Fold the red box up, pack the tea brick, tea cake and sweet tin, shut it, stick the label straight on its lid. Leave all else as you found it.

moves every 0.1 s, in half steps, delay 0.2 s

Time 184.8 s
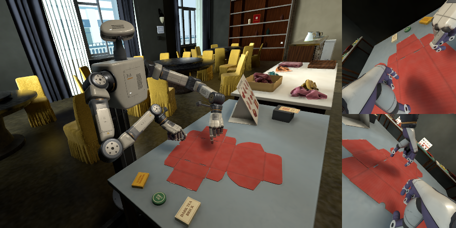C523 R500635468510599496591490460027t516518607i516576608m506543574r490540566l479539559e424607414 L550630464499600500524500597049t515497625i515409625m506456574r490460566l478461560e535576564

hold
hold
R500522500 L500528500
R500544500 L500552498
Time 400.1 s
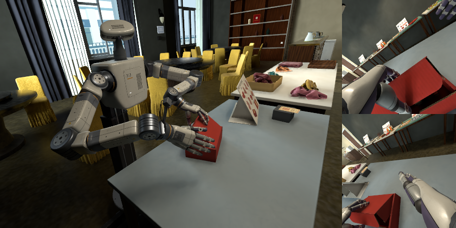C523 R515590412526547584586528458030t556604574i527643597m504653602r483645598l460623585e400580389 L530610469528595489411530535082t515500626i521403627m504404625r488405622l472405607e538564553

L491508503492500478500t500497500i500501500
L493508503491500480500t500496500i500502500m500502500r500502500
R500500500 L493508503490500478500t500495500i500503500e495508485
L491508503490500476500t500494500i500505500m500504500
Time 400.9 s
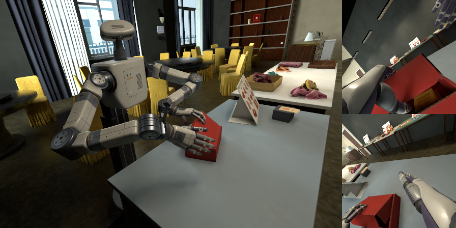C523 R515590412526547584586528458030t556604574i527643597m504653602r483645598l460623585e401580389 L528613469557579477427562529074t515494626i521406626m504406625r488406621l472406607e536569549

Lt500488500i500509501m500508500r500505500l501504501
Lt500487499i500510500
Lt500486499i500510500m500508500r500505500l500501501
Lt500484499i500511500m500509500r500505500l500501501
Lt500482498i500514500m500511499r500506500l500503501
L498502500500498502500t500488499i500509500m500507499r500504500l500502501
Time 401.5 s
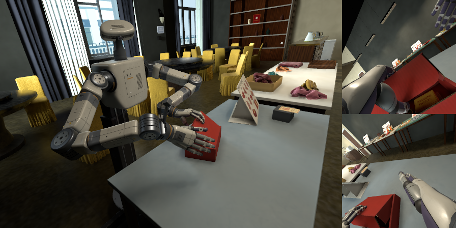C523 R515590412526547584586528458030t556604574i527643597m504653602r483645598l460623585e401580389 L528613469560576476429565529068t516492625i521408626m504408625r488409621l473409608e535570547

L498502498500496502500t500497500i500501500m500501500r500501500l500501500
L499502496501496504500t500500501i500497500m500497500r500497500l500498499
L498500498502498511500t500502501i500495500m500495500r500495500l500497499
L496498499503500515500t500506500i500492500m500492500r500491500l500494498
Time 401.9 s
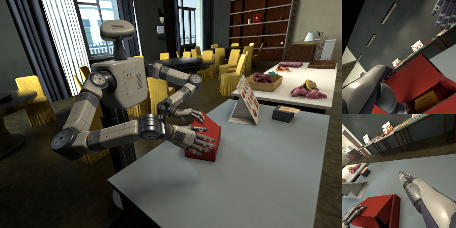C523 R515590412526547584586528458030t556604574i527643597m504653602r483645598l460623585e401580389 L528612469561576477430565528069t516494624i521410626m504410625r488411621l472409609e535571547

L496496501505500519500t500513498i500491499m500488500r500490500l500488494e503492507
L496494501508498522500t500515497m500491500r500492500
L496488501510498526500t500513497i500496499r500494500
R500500500 L493486503511500530500t500504500i500498500m500499500l499496498
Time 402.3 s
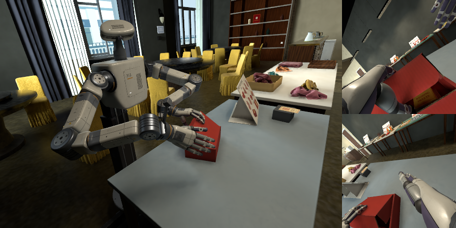C523 R515590412526547584586528458030t556604574i527643597m504653602r483645598l460623585e401580389 L527612469554582480423557529086t516502624i521401626m504401625r488401621l472404606e535570548

L495484503512500533500t500499501
L495484503514500535500l499498499e508482514
L496482501514500535500e508480512
L498482500514500535500e508482512
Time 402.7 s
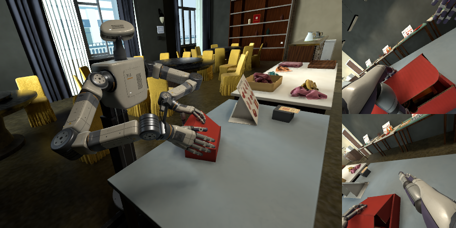C523 R515590412526547584586528458030t556604574i527643597m504653602r483645598l460623585e401580389 L525610470535593487413537533096t515513623i521396625m504396625r488396621l472397603e537568551

L502482500512500535500m500502500
L504482499512500535500
L505484497512500533500
L505486497511500528500i500502501
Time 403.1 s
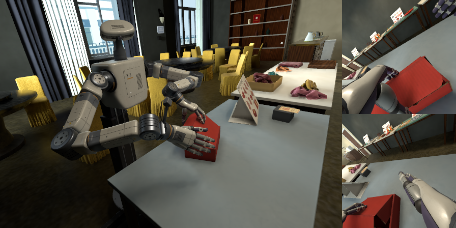C523 R515590412526547584586528458030t556604574i527643597m504653602r483645598l460623585e401580389 L524607470510599496407510535096t515510623i521395625m504395625r488396621l472397603e538565553

L502492498505500517500m499502501
hold
Li500502501
Lm500502500
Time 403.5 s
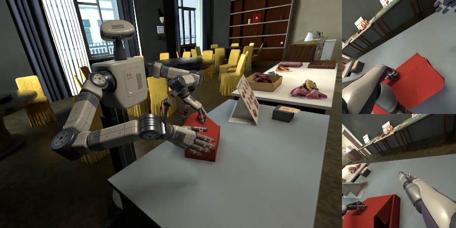C523 R515590412526547584586528458030t556604574i527643597m504653602r483645598l460623585e401580389 L524604470490599503407490535096t515510623i521396625m504396625r488396621l472397603e539563554

Li500501500
Lt500488501i500499500m501500500r500509500l501506503
L499502496502498502500t500485501m500499500r500513500l501509504
L499502494503496505500t499486500m500499500r500512500l501509504
L503502494502496502500t499489500r500499500l500507503
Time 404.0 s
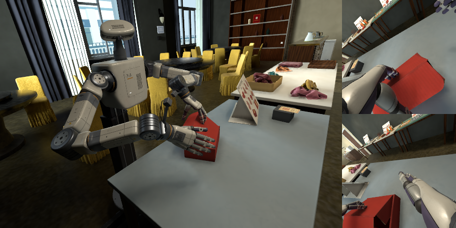C523 R515590412526547584586528458030t556604574i527643597m504653602r483645598l460623585e401580389 L524604470490599503407490535096t516508624i521397625m504397625r488398621l472398604e539563554

L507500497t500494500i500508501m500504500r500499500l500499500
L507500497t500493500i500511501m500507500r500502500l500499500
L507500497t501493500i500511501m500508500r500502500l499500500
L507500497t500495500m500506500r500502500l500502501
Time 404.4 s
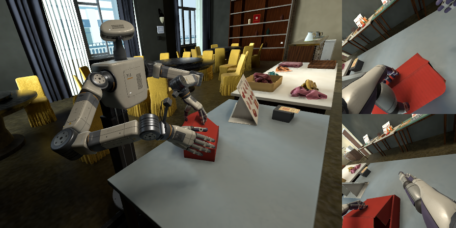C523 R515590411526547584586528458030t556604574i527643597m504653602r483645598l460623585e401580389 L524604469489599504406488533079t515491624i521398625m504397625r487404621l472407608e538564552

L506502499t500495500i500505500m500504500r500502500l500503501
L506502499t500496500i500504500m500503500
L507502497t500495500i500503500l500502501
L507502497t500495499i500503500m500502500r500502500l500502501
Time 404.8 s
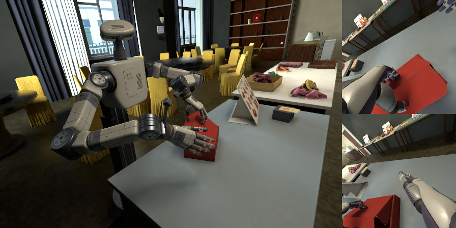C523 R515590412526547584586528458030t556604574i527643597m504653602r483645598l460623585e401580389 L526604469489599504406488533066t515487624i521408626m504405625r488408621l472408608e538564552

L506504499499500496500t500495499m500502500
L502510500495500483500t500494499i500502500m500502500l500502500
L496516501491500472500i500503500m500503500r500502500l500502500
L494520501488500467500i500504500l500502500e498506498
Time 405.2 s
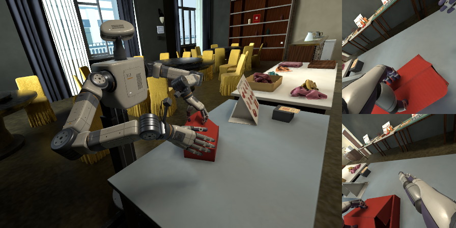C523 R515590412526547584586528458030t556604574i527643597m504653602r483645598l460623585e401580389 L527604468490599504406489533060t515485624i521411626m504408625r488410621l472410609e538564552

L496518501489500470500t500496500m500503500l500502500
L500510500493500481500t501496500i500503500r500501500l500502500
Lt500508501m500506500r500505500
Lt500510501
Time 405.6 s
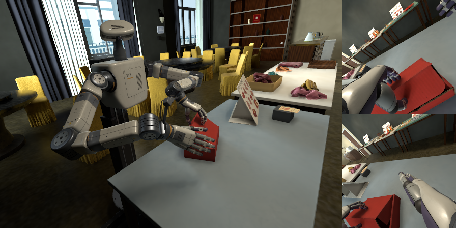C523 R515590412526547584586528458030t556604574i527643597m504653602r483645598l460623585e401580389 L527607468511599496406512533054t515482624i521415626m504411625r488412621l472413609e538565552

Lt500511501
Lt501506500
L500500500
Lt501500500
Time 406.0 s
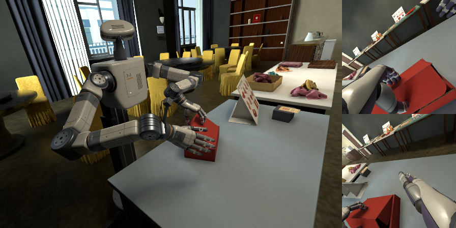C523 R515590412526547584586528458030t556604574i527643597m504653602r483645598l460623585e401580389 L527608468514599495407515533060t515491625i521416626m504416625r488416621l472415609e538565552

Lt500498500
Lt500497500
Lt500496500
Lt500496500
Lt500495500
Lt500495500
L500502500t500494500
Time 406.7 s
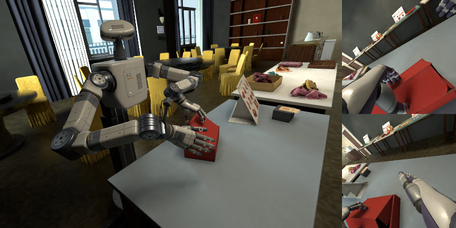C523 R515590412526547584586528458030t556604574i527643597m504653602r483645598l460623585e401580389 L527608468514599495407515533061t515493624i521416626m504417625r488417621l472415609e538565552

L498504500499498496500
L494508501496498489500t501494499i500501499
L494512501493498482500t501494499m500501500
L496514499494500479500
L498512500494500479500i500502500
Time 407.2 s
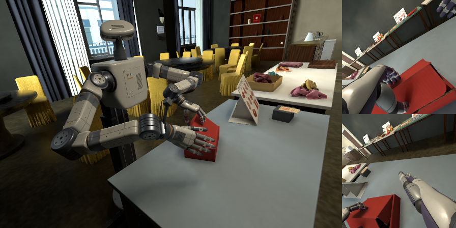C523 R515590412526547584586528458030t556604574i527643597m504653602r483645598l460623585e401580389 L527608468517598494407518531059t515490624i521416626m504416625r488417621l472415609e538566551

L498512500493500481500
L500512500493500481500t501498501m500501500
L500512498493500482500t501499501
L500508500496500489500i500500501
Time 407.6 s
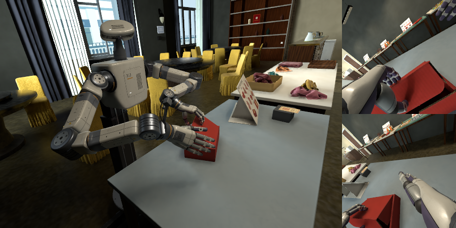C523 R515590412526547584586528458030t556604574i527643597m504653602r483645598l460623585e401580389 L526610468532594489411534530055t515487623i521417625m504417625r488417621l472415609e537568549

Lt501500501
L502504498
Lt501500500
Lt501500500
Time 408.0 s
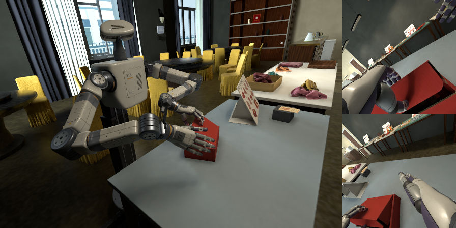C523 R515590412526547584586528458030t556604574i527643597m504653602r483645598l460623585e401580389 L526611468540591487414542529055t515488624i521417626m504417625r488417621l472415609e536569548

Li500500499
hold
L502504502499500496500e500496498
L501508506497500491500e500498498
L501514506497500491500
L502518502t499499500
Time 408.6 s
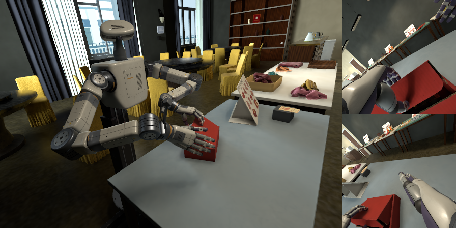C523 R515590412526547584586528458030t556604574i527643597m504653602r483645598l460623585e401580389 L527611468540590486414543529057t516489625i521417625m504417625r488417621l472415609e536569548

L504518501
L504518501502500502500i500500501
L502516502503500505500
L500514502503500509500t498497500i500501501
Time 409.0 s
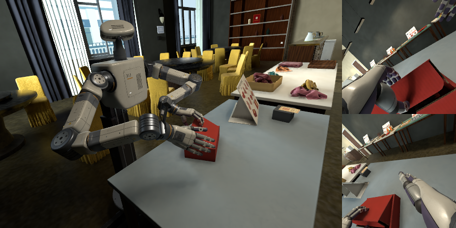C523 R515590412526547584586528458030t556604574i527643597m504653602r483645598l460623585e401580389 L527614469544589485416546528058t516490625i521417625m504417625r488417621l472415609e536570548

Lt498497499
Li500502500
L502506500502500502500t499496499
Li501503500
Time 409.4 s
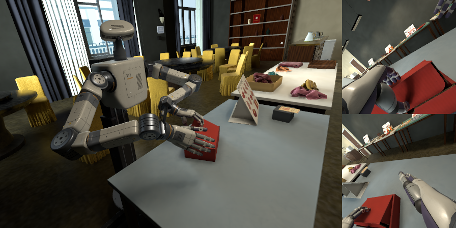C523 R515590412526547584586528458030t556604574i527643597m504653602r483645598l460623585e401580389 L526616469540590486414543529060t515491625i521416626m504416625r488417621l472415609e535571549

Lt499495500i501503499
Lm500502500
L504508501503500507500
L504512501506500513500t499494500i500503500
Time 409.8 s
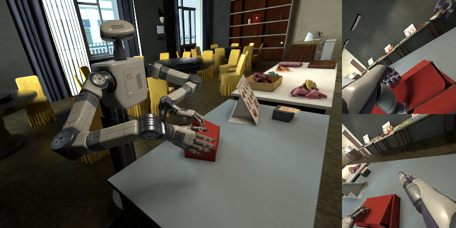C523 R515590412526547584586528458030t556604574i527643597m504653602r483645598l460623585e401580389 L526616469540591486414542529060t515491624i521416626m504416625r488417621l472415609e535571549

L496512501505500515500m500502500
L486510501505500515500t500494500
L482510501508500522500i499501500m500503500e502498502
L481508503510502532500t501498501m500504500e503496509
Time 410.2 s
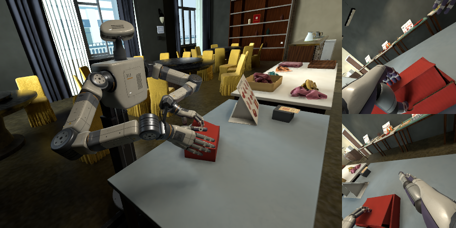C523 R515590412526547584586528458030t556604574i527643597m504653602r483645598l460623585e401580389 L526618469533594489411535530057t514488624i522417625m504415625r488417621l472415609e535571550

L487508504512500535500t501503501e503500515
L491510504510500532500t501504500e502502513
L494510501509500530500i500499501m500505500e502500513
L498510500509500530500i500499500
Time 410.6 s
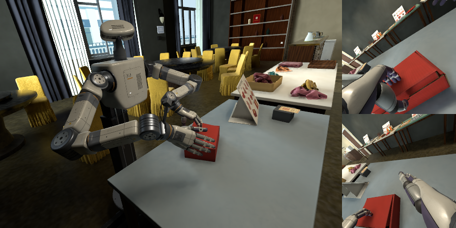C523 R515590412526547584586528458030t556604574i527643597m504653602r483645598l460623585e401580389 L522619470512599496406513532055t515487625i521418625m504416626r488417621l472415609e536571551

L502510500508500524500t500501500
L502512500505500515500
hold
hold
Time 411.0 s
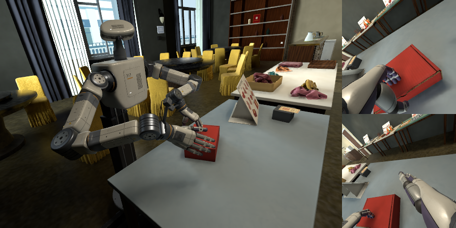C523 R515590412526547584586528458030t556604574i527643597m504653602r483645598l460623585e401580389 L521621470494600502405493532056t515489624i521418625m504419625r488417621l472415609e536572553

L500502500m500500499
Lm500499499
Lm500498500
Li501500501
Lm500498501
hold
L500500500i500499500
R493488495488496498500 L500474500
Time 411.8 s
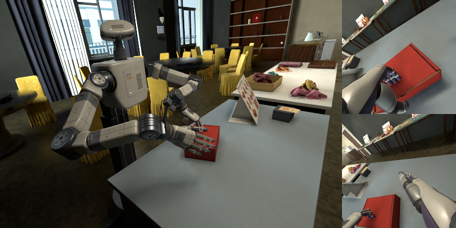C523 R515590412526547584586528458030t556604574i527643597m504653602r483645598l460623585e401580389 L521622471492600502406492532057t515489624i521418626m504418625r488417621l472415609e536572553

R486472489472494495500 L500442498
R480462486465492492500 L500420498e512460490
R478460488465490492500 L502418502e513456494
R480460486465490492500 L516426521499508496500e515458527
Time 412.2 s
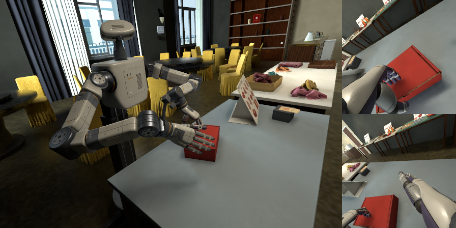C523 R514588410525554580588522457030t556604574i527643597m504653602r483645598l460623585e400578388 L521616470492600503406492532057t515489624i521417626m504417626r488417621l472415609e537570553

R482462487465490492500 L539438546496516491500i500501500e516462570
R482462489465490492500 L550442562492520490500e511464597
R481462491465490492500 L551444566490520490500e503466608
R480462488465490492500 L549444564490520488500e495466609
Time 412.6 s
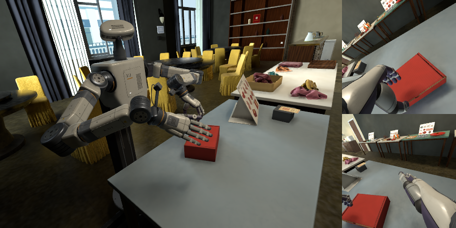C523 R509580406524572565591506460030t556604574i527643597m504653602r483645598l460623585e397572385 L525600475496600501407495537057t515489624i521417626m504417626r488417621l472415609e540561559

R478464488465490492500 L550446562492520488500
R478464486465492494500 L550446562492520488500
R480464488465492492500 L551444564492520488500
R479464490465490492500 L551444566490520488500
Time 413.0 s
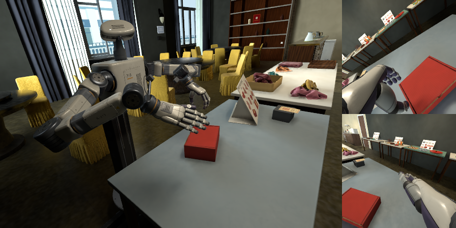C523 R505573403525585546594490467030t556604574i527643597m504653602r483645598l460623585e393566384 L536589488503600494414506551057t515489624i521417626m504417626r488417621l472415609e539554582

R479466490465490492500 L549444564490520488500
R478464488465490492500 L551444564492520488500
R478464486465490492500 L552444562492520488500
R480466486465492494500 L552446562490518488500
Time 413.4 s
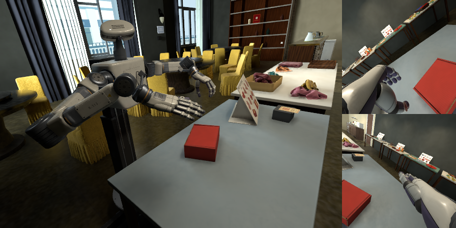C523 R501565400528593524595477478030t556604574i527643597m504653602r483645598l460623585e389561383 L547577502511599487423517562057t515489624i521417626m504417626r488417621l472415609e531549605

R480468488465492494500 L551446564490520488500
R487478496476494496500 L551446564490520488500
R494490497 L551446564490520488500
L533464543494512491500
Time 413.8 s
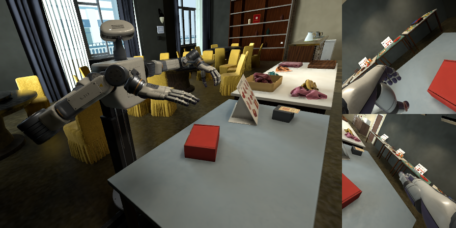C523 R497558397533594502594467491030t556604574i527643597m504653602r483645598l460623585e385556383 L558565515517596478435527571057t515489624i521417626m504417626r488417621l472415609e519545622

L515486517
hold
hold
hold
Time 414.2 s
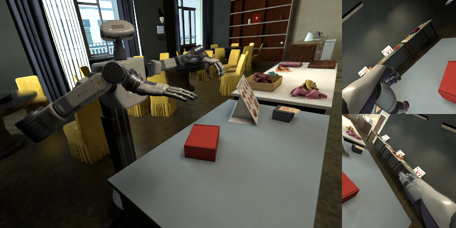C523 R496557396534594498594466494030t556604574i527643597m504653602r483645598l460623585e384556383 L565557524521594472444535575057t515489624i521417626m504417626r488417621l472415609e512543629

hold
hold
R500500502 L498502500
hold
R500500500
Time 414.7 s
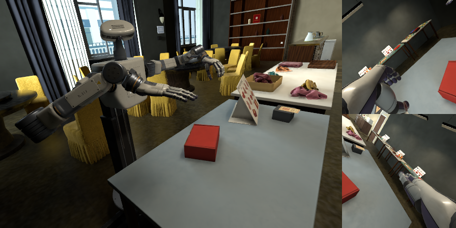C523 R496557396534594498594466494030t556604574i527643597m504653602r483645598l460623585e384556383 L565557524521594472444535575057t515489624i521417626m504417626r488417621l472415609e512543629

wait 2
B500501499
B501503496
B502507491
B503512484
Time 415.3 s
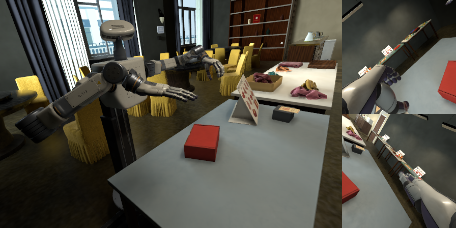C523 R496557396534594498594466494030t556604574i527643597m504653602r483645598l460623585e384556383 L565557524521594472444535575057t515489624i521417626m504417626r488417621l472415609e512543629

B504518478
B504523473
B505527468
B505531463
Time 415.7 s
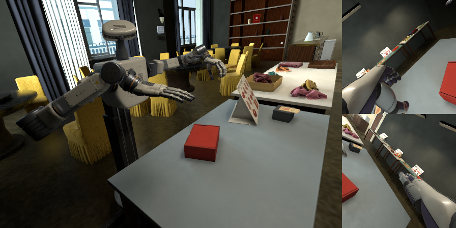C523 R493557396534594497594466489030t556604574i527643597m504653602r483645598l460623585e381556388 L568557520520594471447535578057t515489624i521417626m504417626r488417621l472415609e520543628

L502500500 B504537458
B504542453
B504546449
B502551445
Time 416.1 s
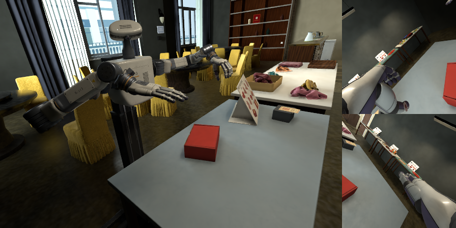C523 R488557399533594493592466479030t556604574i527643597m504653602r483645598l460623585e375556404 L576557514516594470456535583057t515489624i521417626m504417626r488417621l472415609e539543627

B499556442
B496560438
R501498504498500500500 B494564434
B491565433
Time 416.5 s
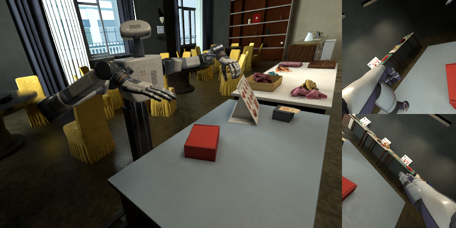C523 R479557407531594488587466464030t556604574i527643597m504653602r483645598l460623585e369556430 L585557507511594467470534589057t515489624i521417626m504417626r488417621l472415609e567543624

B486567432
B482569430
B479570429
R500498502 B475569428
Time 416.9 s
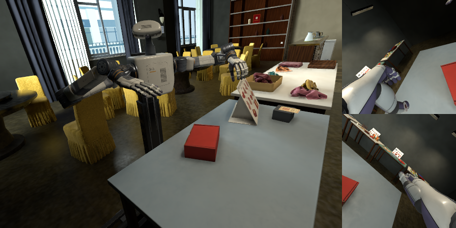C523 R468557425528594481578466448030t556604574i527643597m504653602r483645598l460623585e364556469 L591557500504594466489534593057t515489624i521417626m504417626r488417621l472415609e597543619

B470569427
B467566428
B464562430
B462559431
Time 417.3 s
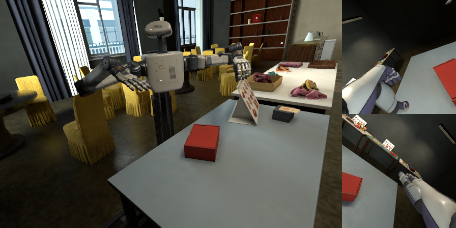C523 R456557451524594475565466432030t556604574i527643597m504653602r483645598l460623585e364556517 L593557498496594466509535593057t515489624i521417626m504417626r488417621l472415609e625543612

B461555432
B460549435
B460545438
B461540441
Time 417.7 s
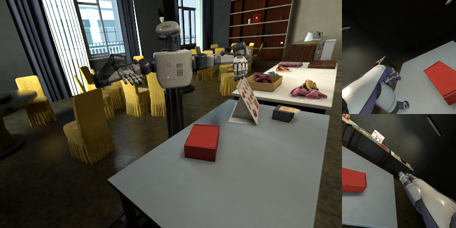C523 R446557482518594471549466420030t556604574i527643597m504653602r483645598l460623585e370556566 L590557500489594467529535589057t515489624i521417626m504417626r488417621l472415609e644543605

B462535445
B463531448
B466526453
B469522457
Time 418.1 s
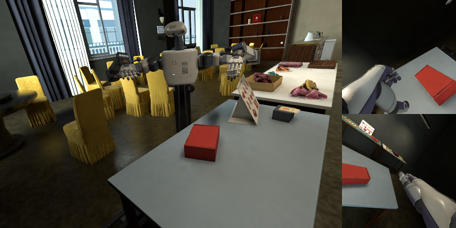C523 R438557513512594468534466413030t556604574i527643597m504653602r483645598l460623585e378556609 L583557505484594470544535583057t515489624i521417626m504417626r488417621l472415609e655543598

B473518462
B477515467
B480512472
B484509478
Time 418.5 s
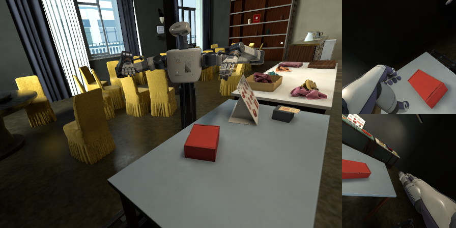C523 R434556536508594467524466409030t556604574i527643597m504653602r483645598l460623585e387556641 L576557510480594472554535577057t515489624i521417626m504417626r488417621l472415609e660543593

B488506484
B492504490
B496502495
hold
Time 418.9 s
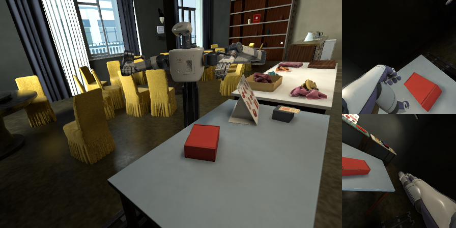C523 R431556551506594466516466407030t556604574i527643597m504653602r483645598l460623585e392556657 L571557514478594473560535572057t515489624i521417626m504417626r488417621l472415609e661543590

hold
hold
hold
hold
